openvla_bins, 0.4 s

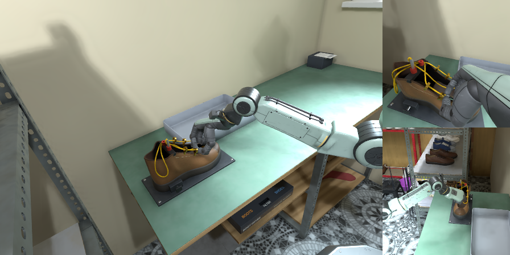R 23 88 821, -28 92 27, -49 -38 79, 0, tips 22 43 128, 25 65 130, 8 52 82, -13 49 73. Base. Camera 622, -13 -83 -55

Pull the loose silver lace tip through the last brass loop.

134 127 134 125 138 141 1 128 126 130 128 129 130 128 129 125 128 129 126 128 128 128
